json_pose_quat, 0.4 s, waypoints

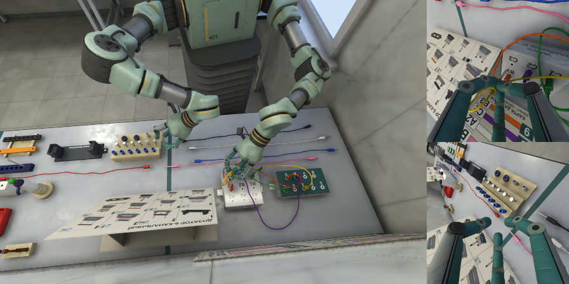R 427 -332 149, -13 -69 -71, 13 70 -70, 28, tips 0 -22 146, 19 11 146, -19 11 147. L 625 -124 144, 27 -55 -79, -36 71 -61, 3, tips 0 6 141, 11 -2 144, -11 -2 143. Base. Camera 802 -242 777, -44 12 -89, 28 96 0
{"right": {"position": [0.427, -0.332, 0.149], "rotation": [0.035, -0.085, -0.921, 0.379], "gripper": 0.028, "thumb": [0.000, -0.022, 0.146], "index": [0.019, 0.011, 0.146], "middle": [-0.019, 0.011, 0.147]}, "left": {"position": [0.625, -0.124, 0.144], "rotation": [0.074, -0.219, 0.921, -0.314], "gripper": 0.003, "thumb": [0.000, 0.006, 0.141], "index": [0.011, -0.002, 0.144], "middle": [-0.011, -0.002, 0.143]}, "base": [0.000, 0.000, 0.000]}

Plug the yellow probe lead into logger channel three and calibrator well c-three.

{"right": {"thumb": [0.000, -0.021, 0.147], "index": [0.019, 0.011, 0.147], "middle": [-0.018, 0.011, 0.147]}, "left": {"position": [0.624, -0.125, 0.129], "rotation": [0.076, -0.218, 0.921, -0.314], "gripper": 0.006, "thumb": [0.000, -0.004, 0.135], "index": [-0.013, 0.008, 0.127], "middle": [0.012, 0.007, 0.128]}, "base": [0.000, 0.000, -0.001]}
